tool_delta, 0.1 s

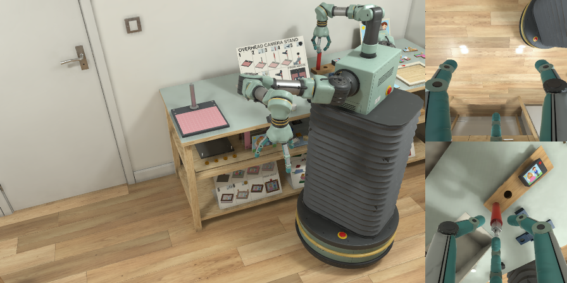R 583 1055 2326, 0 100 -1, 59 -1 -80, 46, tips 0 -31 146, 27 16 146, -27 15 146. L 181 964 1191, 0 100 0, 68 0 73, 142, tips 0 82 147, 71 -41 147, -71 -41 147. Base. Camera 1216, -4 59 80, 100 7 0

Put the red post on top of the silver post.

R500500522501500500499t500500500i500500500m500500500 B500500500
